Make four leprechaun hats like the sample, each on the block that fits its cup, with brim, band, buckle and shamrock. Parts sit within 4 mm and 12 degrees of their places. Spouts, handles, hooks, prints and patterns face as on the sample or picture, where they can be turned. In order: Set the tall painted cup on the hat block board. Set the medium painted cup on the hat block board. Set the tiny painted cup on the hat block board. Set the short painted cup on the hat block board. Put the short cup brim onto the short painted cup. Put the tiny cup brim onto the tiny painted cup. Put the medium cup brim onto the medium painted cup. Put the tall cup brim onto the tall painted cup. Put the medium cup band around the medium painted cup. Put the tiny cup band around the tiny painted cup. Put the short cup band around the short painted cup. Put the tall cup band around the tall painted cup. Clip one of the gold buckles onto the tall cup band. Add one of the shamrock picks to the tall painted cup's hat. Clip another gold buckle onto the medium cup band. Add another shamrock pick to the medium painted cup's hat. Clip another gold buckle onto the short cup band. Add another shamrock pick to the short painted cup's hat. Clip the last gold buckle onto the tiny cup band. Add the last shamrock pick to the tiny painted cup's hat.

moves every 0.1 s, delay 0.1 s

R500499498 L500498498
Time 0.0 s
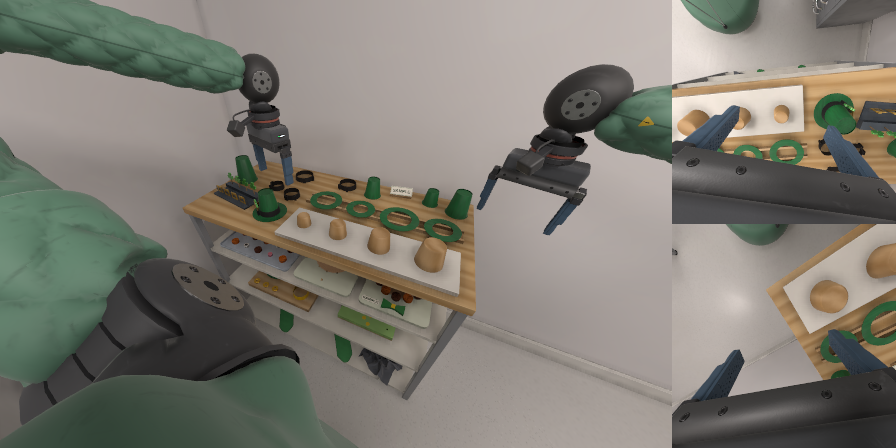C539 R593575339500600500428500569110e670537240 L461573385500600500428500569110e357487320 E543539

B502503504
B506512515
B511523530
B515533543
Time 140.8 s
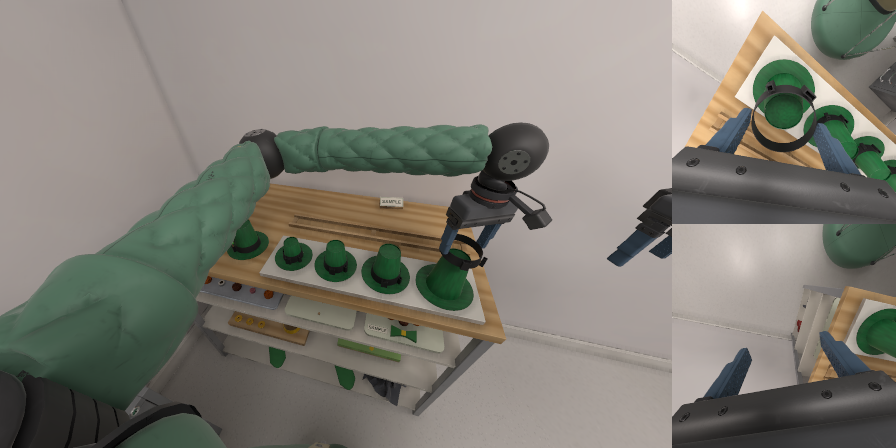C540 R640583316500600500402500482089e694554206 L571594334499600500402499482081e455557379 E514539

hold
hold
L499498500
hold
hold
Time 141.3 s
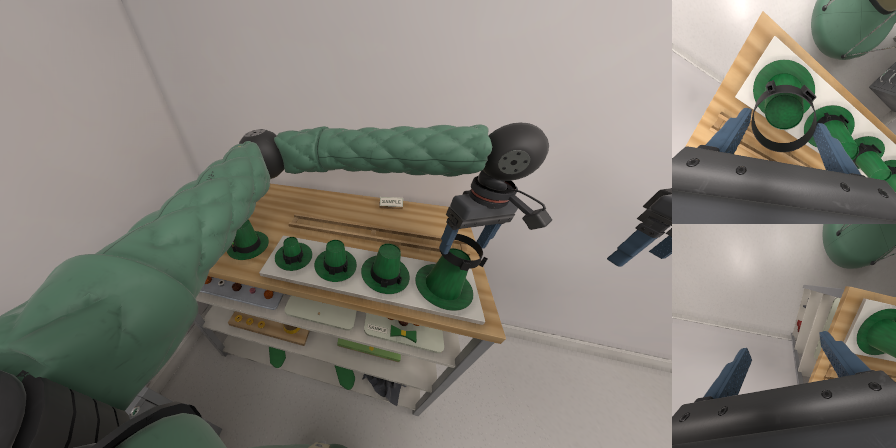C540 R640583316500600500402500482089e694554206 L572594334499600500402499482081e455557379 E514539

L499499499
hold
L499503499
L498510499501500500500
L498523498
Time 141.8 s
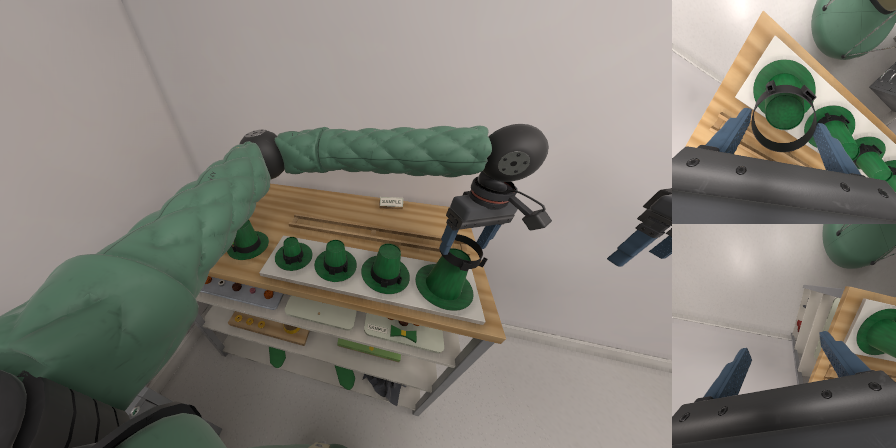C540 R640583316500600500402500482089e694554206 L572595335499600500402499482081e455557379 E514539

L498538499
L498545499
L498544499
L499535499
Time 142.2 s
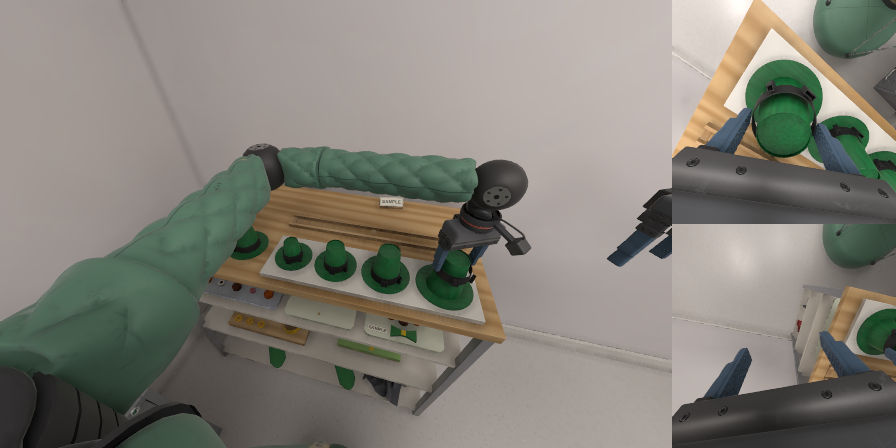C540 R640583316500600500402500482089e694554206 L571611334499600501402499482081e454566379 E514539

L499525499
L499515499
L499509499
L499505500
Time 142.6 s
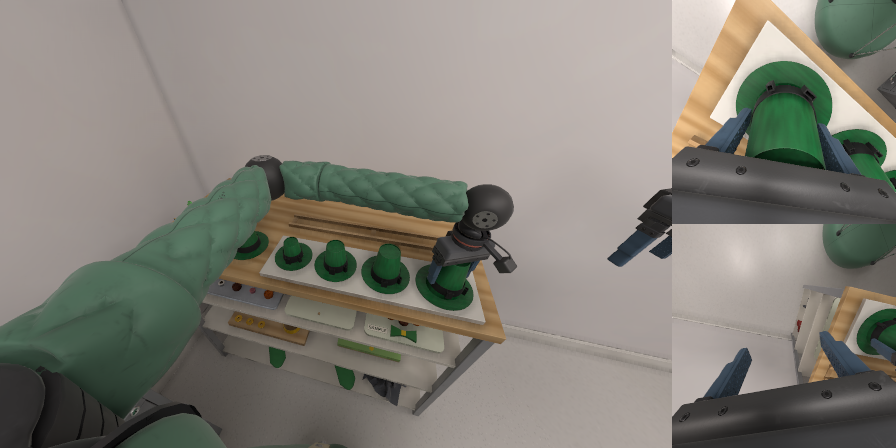C540 R640583316500600500402500482089e694554206 L571621334499600501402499482082e454573378 E514539

hold
L499500500500499499517
Le501499500
hold
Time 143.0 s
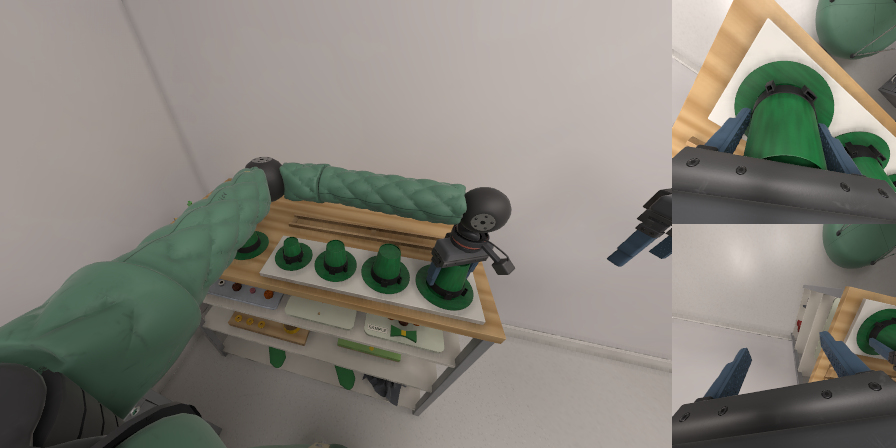C540 R640583316500600500402500482089e694554206 L571622334500600501402500481087e454574378 E514539

L499498499
hold
hold
hold
L498492499
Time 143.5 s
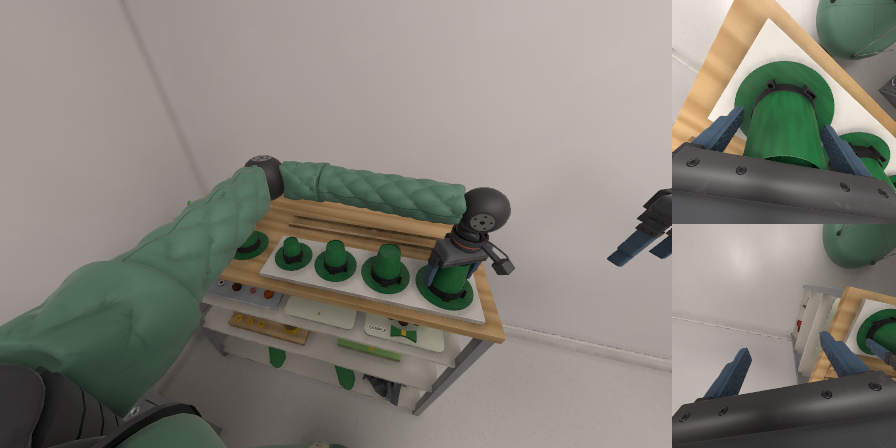C540 R640583316500600500402500482089e694554206 L571622334500600501402500481100e453573378 E514539

L498484499
L498471500
L497461500501501500500
L494450501
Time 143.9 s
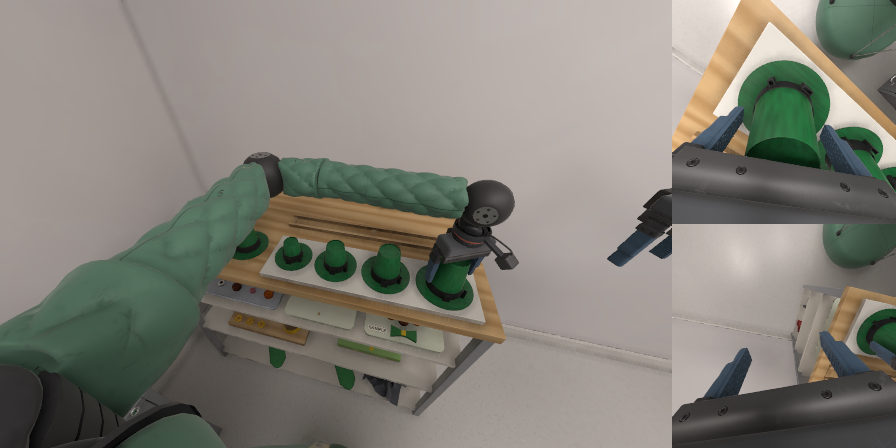C540 R640583316500600500402500482089e694554206 L571617334500600501402500481100e453570378 E514539

L490446501500501500500
L482447504500502500500
L474458506500502500496
L465475509500503500500
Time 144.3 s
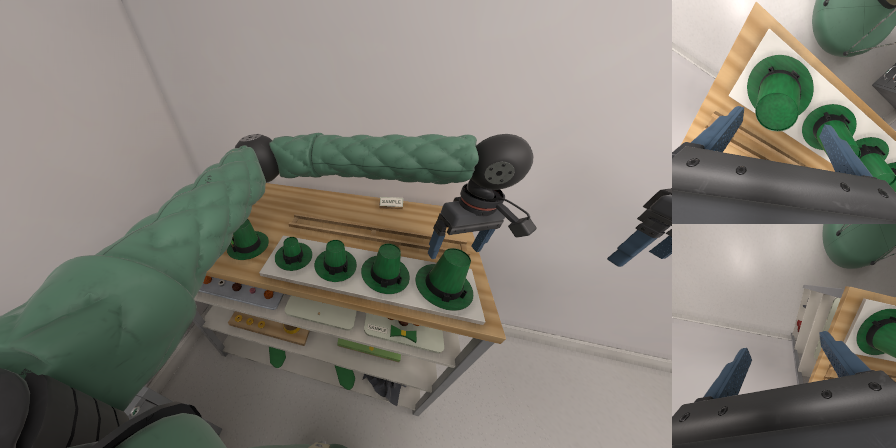C540 R640583316500600500402500482089e694554206 L567596336500600502401501483100e450559379 E514539

L458488512500504500500e459496500
L450499513499505501496
L445502514499505501500
L442503515500506500496
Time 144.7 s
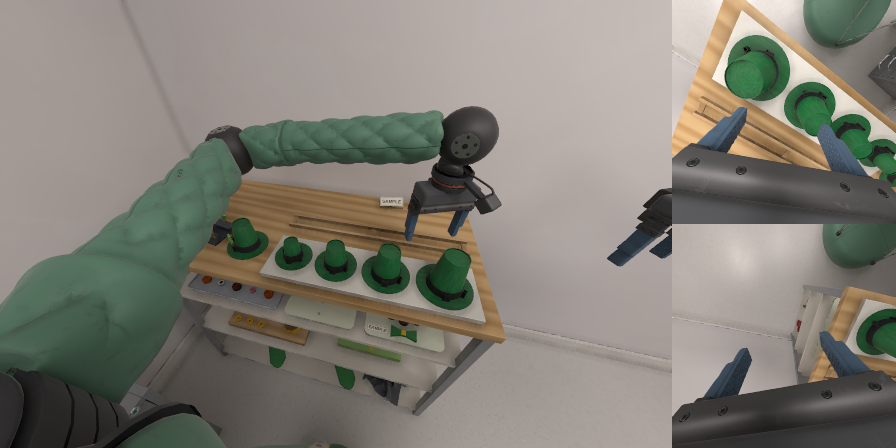C540 R640583316500600500402500482089e694554206 L554589340501600501401501488093e433556379 E514539

L441502515500506500500
L442502515500505500496
L442503516500505501500
L443503515500506501496
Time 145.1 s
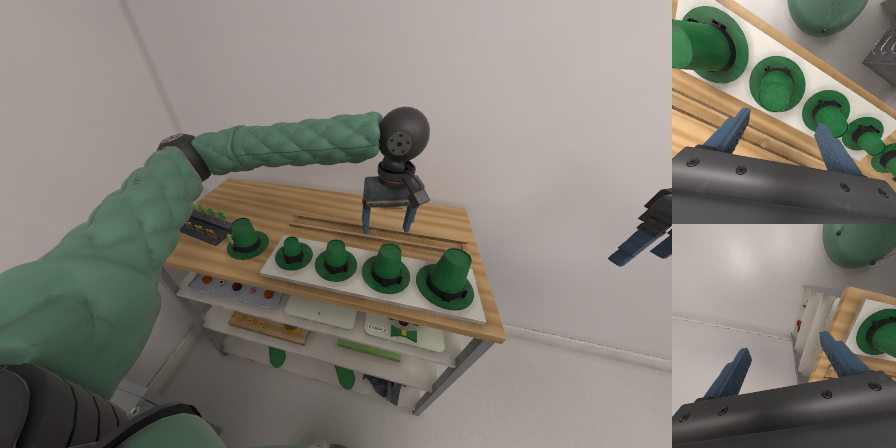C540 R641583316500600500402500482089e695554206 L527591347501600501400501497085e407559375 E514539

L443502515500506501500e441503476
Re500500506 L442502516500506500496
L442502516500506500500e441502469
Re500507506 L441505516500505500496e445505466
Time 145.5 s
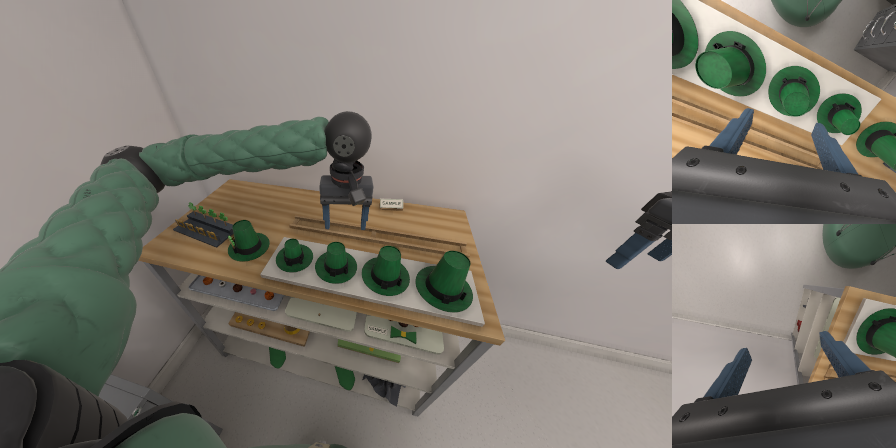C540 R641584316500600500402500482089e695555205 L507594353500600501400500504077e381562364 E514539

L443500516500505500500e446501464
L441504515500506501496
L441501516500506501500
L443503515500505501496
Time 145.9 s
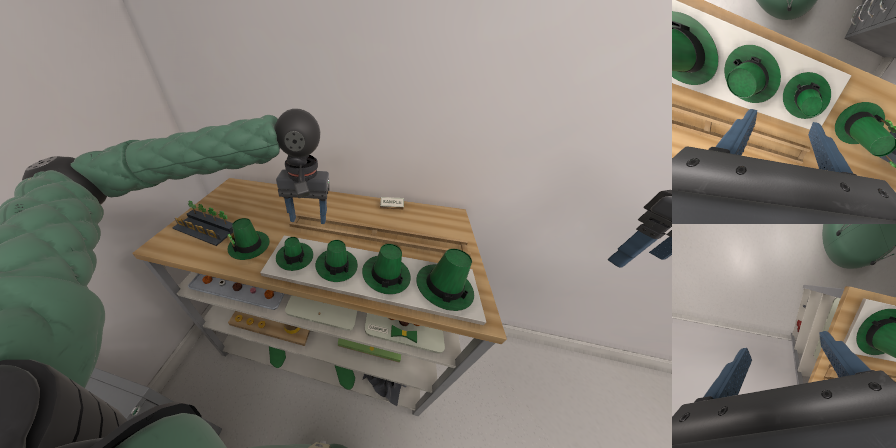C540 R641583316500600500402500482089e695555205 L481594361501600501401501514069e357562349 E514539

L442503516500505500500
L442502516500506500496
L441503516500506500500
L443503515500506500496
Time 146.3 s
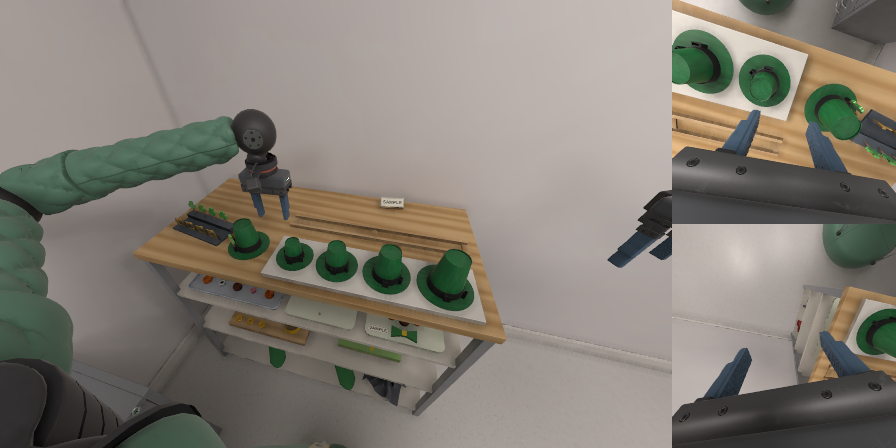C540 R642583317500600500402500482089e695555205 L460596367501600500402501521061e338562330 E514539

L442503516500505501500
L443502515501505501496
L442502516501506500500
L443504515500506500496
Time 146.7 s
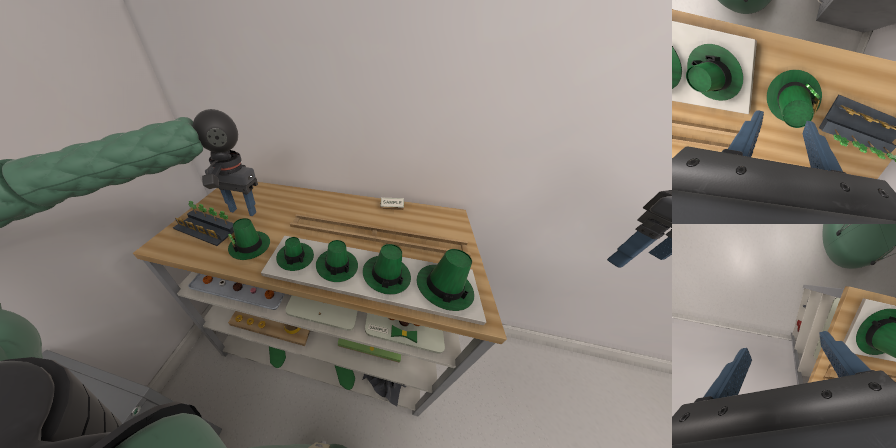C540 R642583317500600500402500482089e696555206 L434598375500600500404500529053e326561312 E514539

L445507515500505501500
L447516515500505501496
L454527513500505500500
L466537509
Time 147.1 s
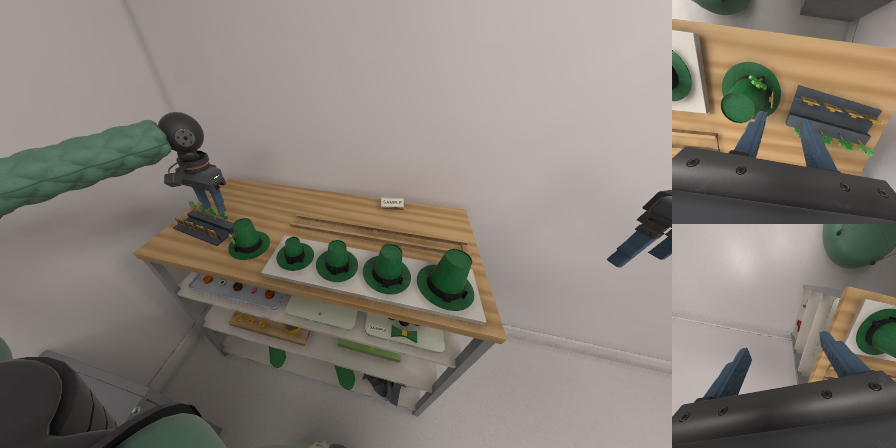C540 R642583317500600500402500482089e696555206 L410602382500600500407500537045e318559297 E514539

L477542505501502501500
L488535502
L496524500
L500511499500500500500
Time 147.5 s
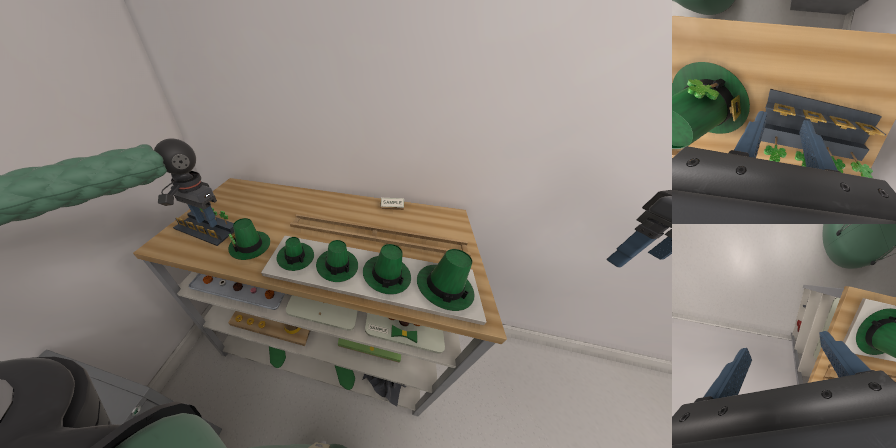C540 R642583317500600500402500482089e696555206 L400618385500600500409500541045e316559290 E514539

L501502499
hold
hold
hold
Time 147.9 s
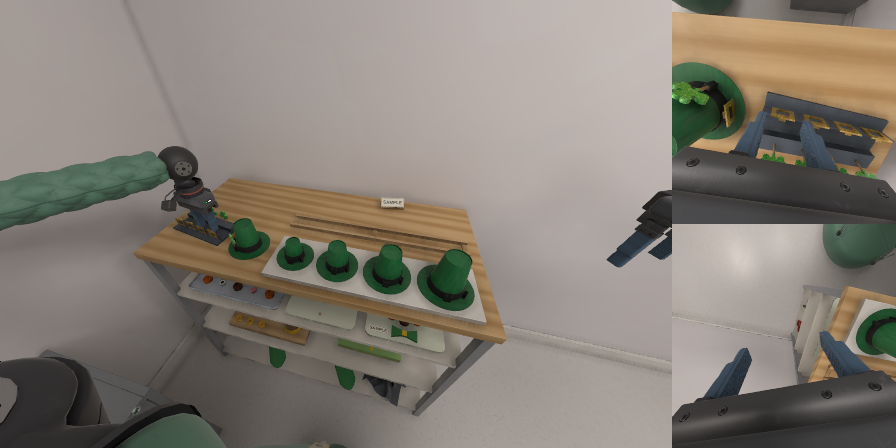C540 R642583317500600500402500482089e696555206 L400621385500600500409500541045e316560291 E514539

hold
hold
L501498499
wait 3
Re500506506 L501504499e502509505
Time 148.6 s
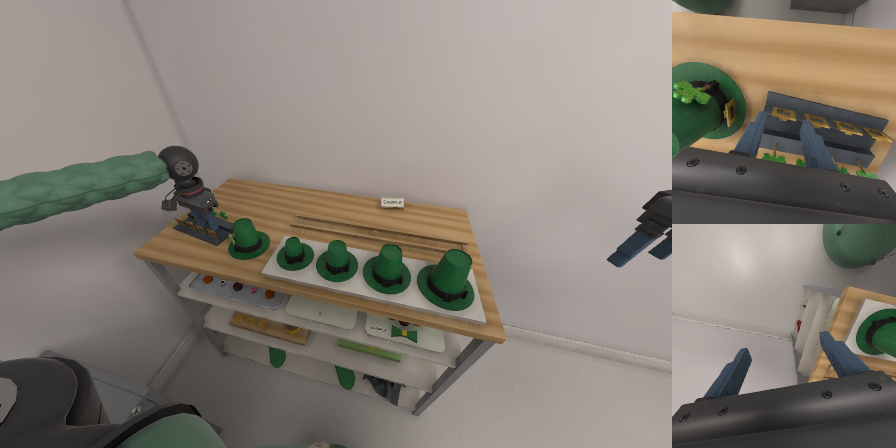C540 R642583317500600500402500482089e696555206 L400621385500600500409500541045e316560291 E514539

L501509498500501500500
L501510498
L500506499
L500504499
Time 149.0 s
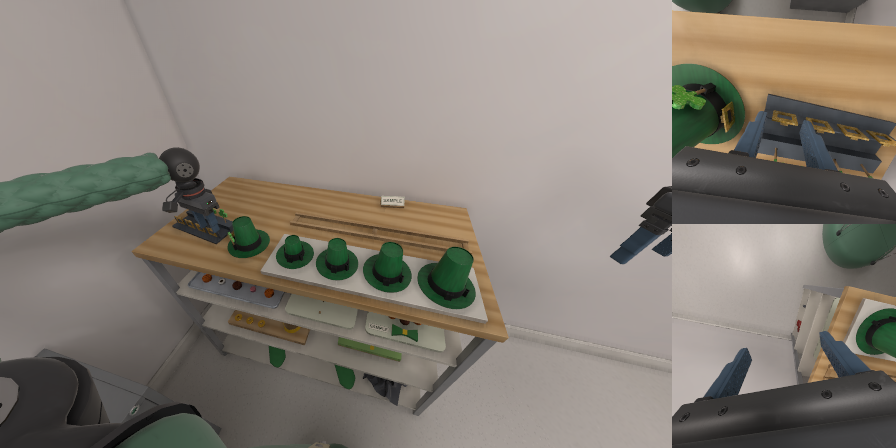C540 R642581317500600500402500482089e696554206 L400622385500600500409500542045e316560291 E514539

hold
hold
L500499499500500500496
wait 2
L500498499500500500496
